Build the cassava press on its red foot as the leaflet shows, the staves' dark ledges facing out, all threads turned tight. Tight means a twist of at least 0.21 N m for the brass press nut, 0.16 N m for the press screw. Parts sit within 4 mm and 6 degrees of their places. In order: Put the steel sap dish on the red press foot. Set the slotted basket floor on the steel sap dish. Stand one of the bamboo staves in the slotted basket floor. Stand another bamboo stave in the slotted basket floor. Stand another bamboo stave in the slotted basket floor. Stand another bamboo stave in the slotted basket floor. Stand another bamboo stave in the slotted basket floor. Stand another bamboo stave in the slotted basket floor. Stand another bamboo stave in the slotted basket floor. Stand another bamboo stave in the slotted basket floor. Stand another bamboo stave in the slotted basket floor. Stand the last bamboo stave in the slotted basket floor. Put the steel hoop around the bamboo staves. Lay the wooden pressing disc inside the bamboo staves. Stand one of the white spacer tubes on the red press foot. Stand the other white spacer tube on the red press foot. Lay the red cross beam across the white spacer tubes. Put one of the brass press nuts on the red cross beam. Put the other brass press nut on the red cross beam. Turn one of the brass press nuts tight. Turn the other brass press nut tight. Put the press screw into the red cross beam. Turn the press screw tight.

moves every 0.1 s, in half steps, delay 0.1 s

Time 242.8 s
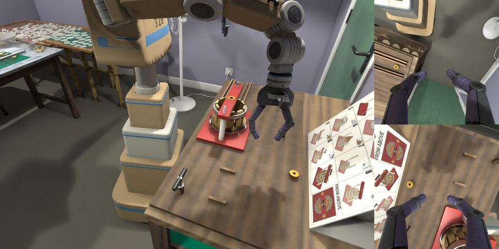C538 R559608370498597476400499507043t500470646i500529646e510520394 L552589569499600500496500600040t500529646i500472647e518503608

R527536476486436497500e494536482
R535536482485436494500e494538482
R544536488486436492500e495540485
R549536490486436492500e494540493
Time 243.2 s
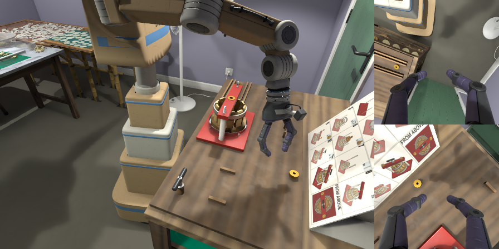C538 R567616365514594468409499459041t500471646i500529646e508528389 L552588568500600500496500600040t500529646i500472647e518503607

R550540495489436491500t500499500e493542491
R551538497490436487500e489542485
R545542497493434486500e484546481
R535542495493438486500
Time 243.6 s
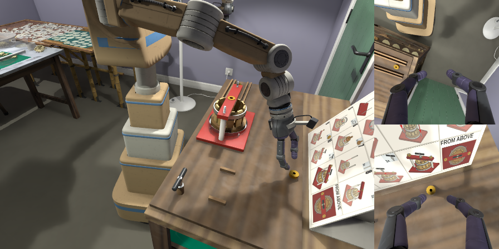C538 R579626363534590472438499421042t500470646i500529646e507536386 L552589569500600500496500600040t500529646i500472647e518504608

R519540497496456490500
R506530500499478493500
R501514503
R497502503
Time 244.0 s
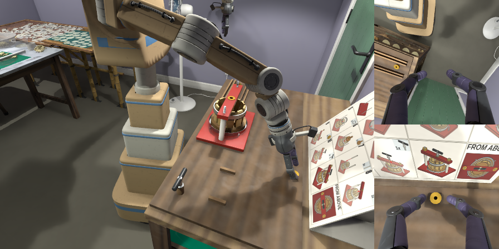C538 R584634363545587480461499408042t500470646i500529646e504543384 L552589568500600500496500600040t500529646i500472647e518503608

hold
hold
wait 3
R496494500
hold
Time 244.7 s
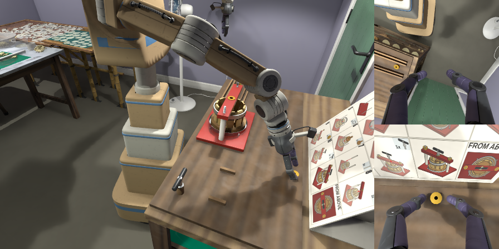C538 R584635363546587480461499408042t500470646i500529646e504544384 L552589568499600500496500600040t500529646i500472647e518503607

hold
hold
R499510502501498498500
R501520503
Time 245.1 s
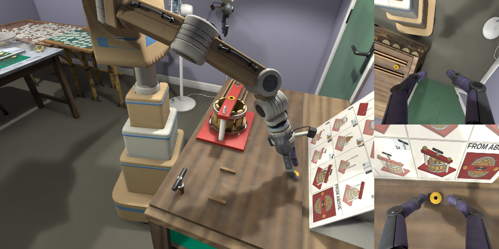C538 R584635363546587480461500408042t500470646i500529646e504544383 L552589568500600500496500600040t500529646i500472647e518503607

R498518504
R497512503
hold
hold
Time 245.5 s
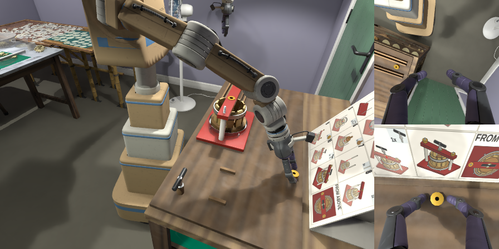C538 R584639363546587481462500407042t500470646i500529646e504547386 L552589568499600500496500600040t500529646i500472647e518503607

hold
Rt500506500i500495500
Rt500512500i500489500
Rt500512500i500489500
Rt500503499i500496499
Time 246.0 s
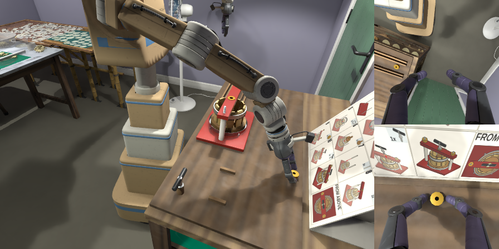C538 R584639363546587481462500407033t500475646i500525646e504548386 L552589568500600500496500600040t500529646i500472647e518503607

Rt500508497i500488496
Rt500515494i500478491
R497494501t500520492i500473488
R497480501
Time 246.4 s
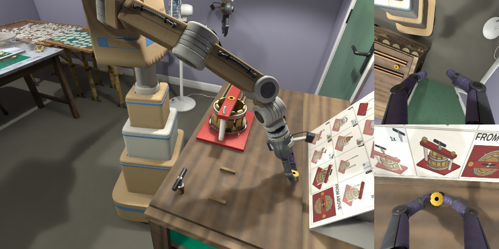C538 R584639363546587481462500407021t500481645i500519646e504548386 L552589568499600500496500600040t500529646i500472647e518503607

R496460500i500473488
R496428500
R496398500
R497386503502500501500
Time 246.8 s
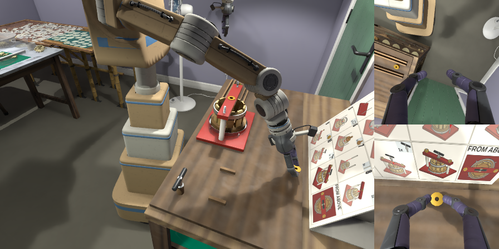C538 R584631363547586481462500407020t500482645i500519645e503541382 L552589568499600500496500600040t500529646i500472647e518503607

R497382501
R497386501
R497388501
R496412500
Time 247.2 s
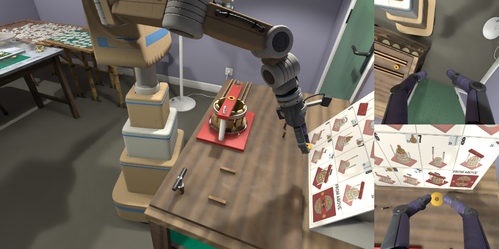C538 R584606363547586481462501407020t500482645i500519645e499525377 L552589568499600500496500600040t500529646i500472647e518503607

R497438501
R497468501
hold
hold
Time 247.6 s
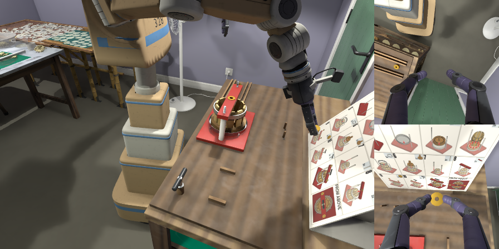C538 R584593363546587481462501407020t500482645i500519645e498518377 L552589568499600500496500600040t500529646i500472647e518503607

hold
B501498495
B503492482
B506484465
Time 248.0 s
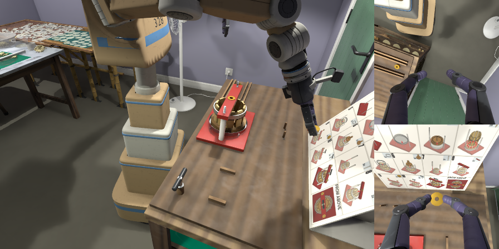C538 R582592361546587481461500408020t500482645i500518645e497518377 L553589567500600500497500600040t500529646i500472647e518503607

B508478451
B509474443
B509473442
B508477449
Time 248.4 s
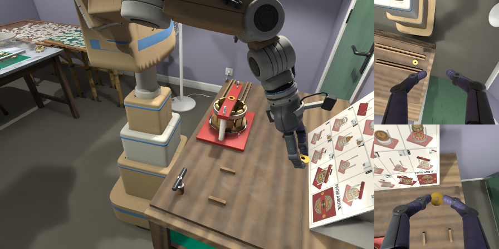C538 R562593331542587474447500415020t500482645i500518645e482518362 L564589539499600500512500599040t500529646i500472647e535503586

B506483462
B503491479
hold
hold
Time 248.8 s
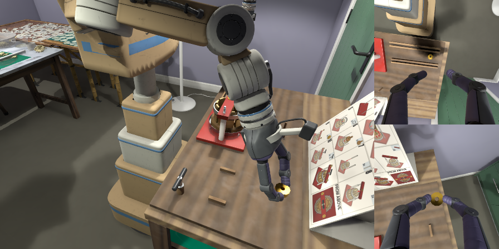C538 R547593315540587470439501420020t500482645i500518645e467518352 L568588522500600500522500598040t500529646i500472647e545503569

hold
hold
hold
hold
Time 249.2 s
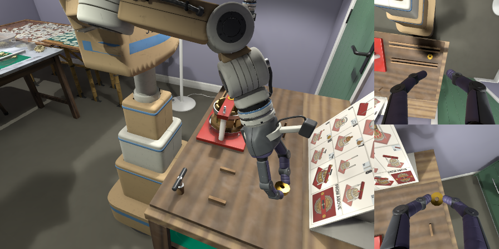C538 R547593315540587470439500420020t500482645i500518645e467518352 L569589522499600500522500598040t500529646i500472647e546503569

hold
R494494526
R489496552500498500500
R483494584
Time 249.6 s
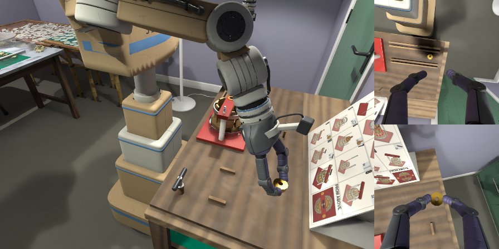C538 R546593319540587470440501420020t500482645i500518645e467518351 L569589522499600500521500598040t500529646i500472647e546503569

R478494612500498500500
R476494622499496502500
R476496626
R478496627501498503500
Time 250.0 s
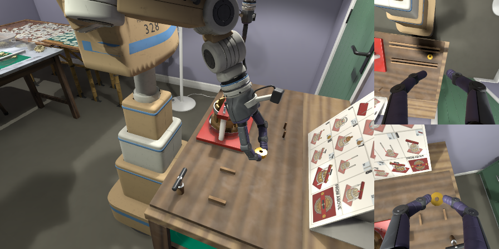C538 R542592343541586470442500419020t500482645i500518645e463515350 L568588522499600500521500598040t500529646i500472647e546503569

R479494625502496501500
R476494626e550476542
R475496628499496502500e562462560
R476498626e568458578
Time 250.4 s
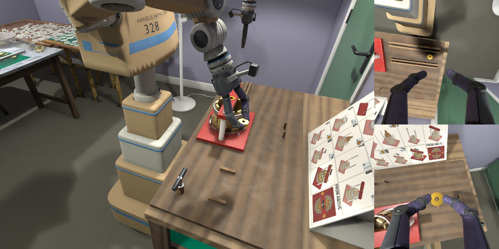C538 R537591370542586471443500417020t500482645i500518645e471510356 L569589522499600500521500598040t500529646i500472647e546503569

R475498628501498503500e567452595
R474506626501496503500e564464602
R477514614e557474608
R484526571499498502500e539494572
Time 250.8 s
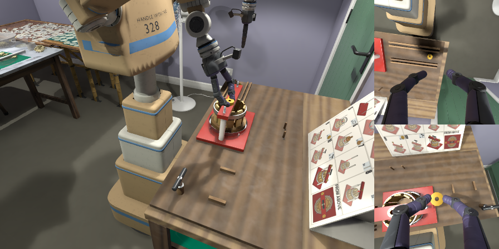C538 R532593398542586472446499416020t500482645i500518645e485501376 L569589523499600500521500598040t500529646i500472647e546503569

R492530529e524514531
R496520505e511514505
hold
hold
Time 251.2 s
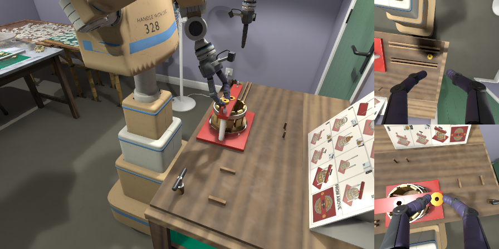C538 R531598404542587472446498416020t500482645i500518645e491501387 L569589523499600500521500598040t500529646i500472647e546503568

hold
hold
hold
R497498497
R495500496
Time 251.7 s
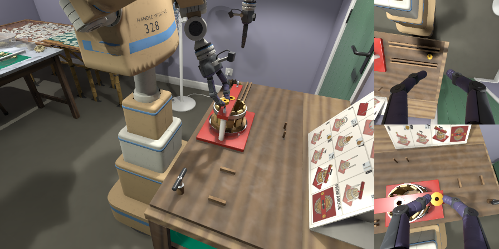C538 R531598404541587472446498416020t500482645i500518645e491501387 L569589523499600500521500598040t500529646i500472647e546503569

hold
hold
R498496499
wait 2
R500496496503500499500
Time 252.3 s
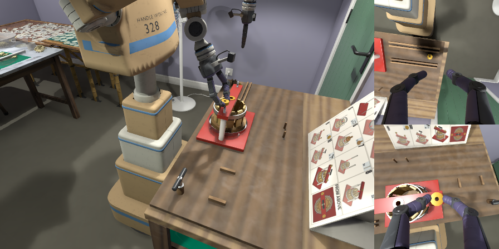C538 R531598404541587472446498416020t500482645i500518645e491501386 L569589523499600500521500598040t500529646i500472647e546503569

R500498494
R499504497
R497508501
R497510501
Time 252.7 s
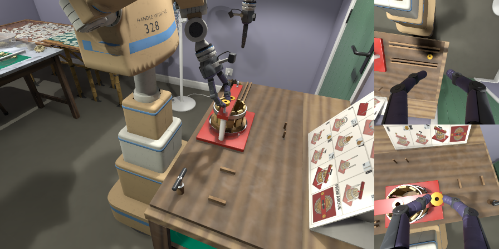C538 R532598403542587473446499416020t500482645i500518645e491502385 L569589523499600500521500598040t500529646i500472647e546503569

R496508498
R496508498
R496508498
R496510498
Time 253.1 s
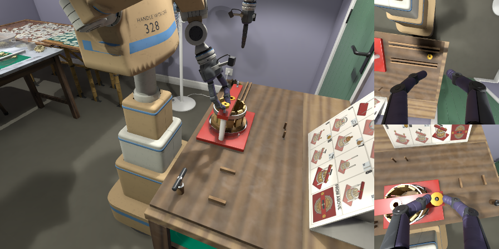C538 R532601403542587473446499416020t500482645i500518645e492504385 L569589523499600500521500598040t500529646i500472647e546503569

R496510498
R496508498
R498506499
hold
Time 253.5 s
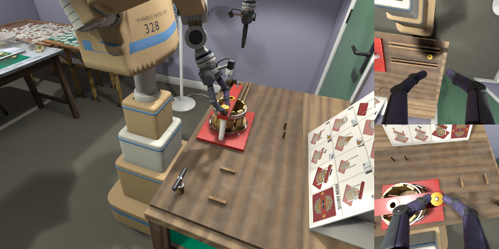C538 R532603403542587473446499416020t500482645i500518645e493506385 L569589523499600500521500598040t500529646i500472647e546503569

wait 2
R496498498t500510496i500485495
Rt500501500i500498500
Rt500498500i500502500
Rt500496500i500504500
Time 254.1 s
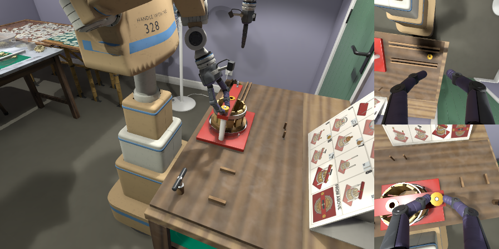C538 R532604403542587473446499416022t500481646i500519646e493506386 L569589523499600500521500598040t500529646i500472647e546503569

Rt500494500i500506500
Rt500493500i500507500
Rt500495500i500504500
Rt500498500
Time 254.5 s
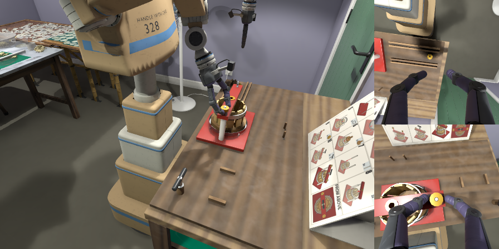C538 R532604403542587473446499416035t500474646i500525646e493506385 L569589523499600500521500598040t500529646i500472647e546503569

R496490500t500499500i500501500 L497506497
R496476498 L497524492500500504500
R493454491502496505500t500499500i500502500 L497550486503500510500
R484428476510488517500 L500580478503500514500
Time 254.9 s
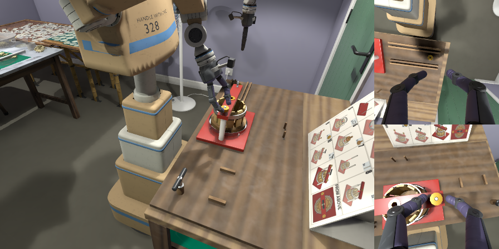C538 R531601403541587473447499415038t500472646i500527646e492505385 L569593522497600500521500598040t500529646i500472647e547505567

R468420457516480528500t500499500 L501600472504500517500
R452440433518476531500 L499606471504500517500
R438466418518476531500e404494413 L500606474505500515500
R432488414514478529500 L500608478504500517500
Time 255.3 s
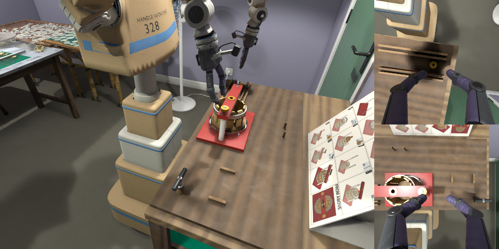C538 R523587392526596488460500408040t500471646i500528646e475496368 L569615516483598504521500598040t500529646i500472647e554517555

R434500414510482528500 L500592485501500513500
R433506412510482528500 L499566493500500506500
R441508424507484525500 L498534499500500500500
R454506444503488519500 L497514501
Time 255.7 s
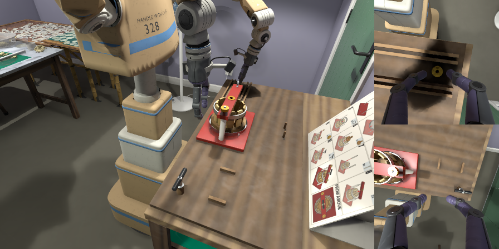C538 R509588373508600499474501403040t500471646i500528646e458499354 L569633513474596506521500598040t500529646i500472647e557532543

R471502466502494512500
R486500486
hold
hold
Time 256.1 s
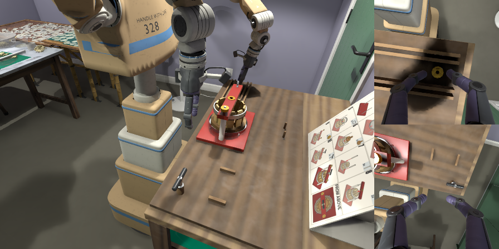C538 R504589367501600501478501402040t500471646i500528646e454501352 L569634513475597506521500598040t500529646i500472647e557533542

hold
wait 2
R498496504
hold
R498498504
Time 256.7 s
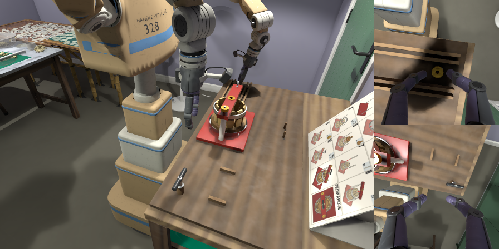C538 R504589367500600501478501403040t500471646i500528646e454500352 L569634513475597506521500598040t500529646i500472647e557533543

hold
hold
L498510504
L498520506500502500500e500530494
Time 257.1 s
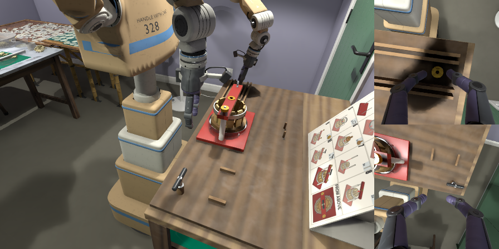C538 R504589367500600501478501402040t500471646i500528646e455501352 L569635513475597506521500598040t500529646i500472647e557533543

L496518505
L497512503500500500500t500494500i500506500
L497506501t500495500i500503500
L497500501t500494498i500509498
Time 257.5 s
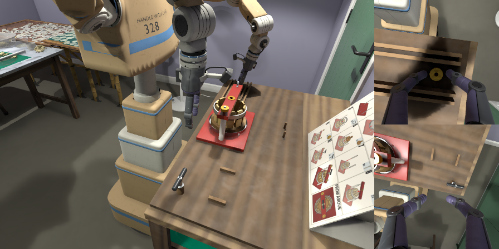C538 R504589367500600501478501402040t500471646i500528646e455501352 L569638514475597506522500598039t500528646i500473647e557537542

Lt500496500i500504500
Lt500495500i500504500
Lt500497501i500503501
Lt500501500i500504500
